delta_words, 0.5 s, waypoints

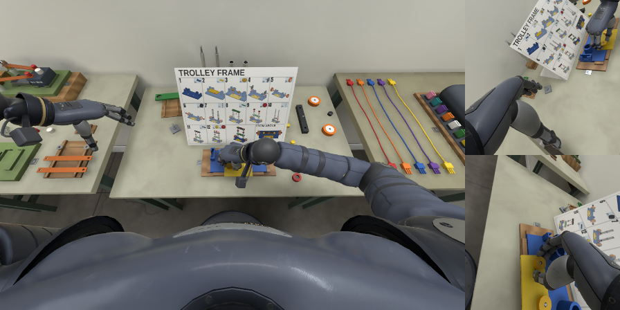R -9 570 243, 0 100 0, -86 0 50, 25, tips 14 27 124, 23 68 125, 7 66 125, -9 41 59, -21 41 53. L -351 390 266, 0 100 0, -64 0 -77, 96, tips 15 12 123, 21 -106 124, 4 -106 125, -13 -107 122, -28 -104 102. Base. Head 0 63. Camera 613, 0 89 45, 100 0 0

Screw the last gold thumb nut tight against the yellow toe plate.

R left 1 away 1 tipnear 1 ccw 59 open 4t500498500i500501500m500502500r500500504l501499503 L left 1 B500500500
